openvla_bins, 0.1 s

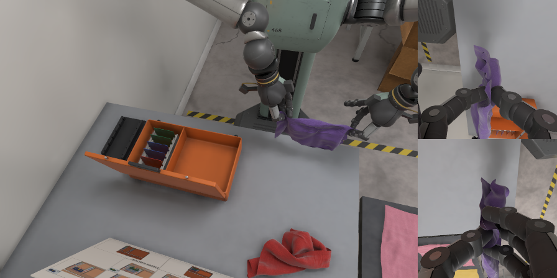R 218 -70 851, 41 59 69, 30 -81 51, 0, tips 0 -3 143, 23 4 144, 0 14 147, -23 1 144. L 412 -28 809, -29 44 85, -27 81 -51, 0, tips 0 11 143, 23 -78 145, 0 -6 143, -23 -87 142. Base. Camera 896, -9 -55 -83

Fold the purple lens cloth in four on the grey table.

128 128 128 128 128 128 0 128 128 128 128 128 128 128 128 128 128 128 128 128 127 128 129 130 129 0 128 128 128 128 128 128 128 128 128 128 128 128 128 128 128
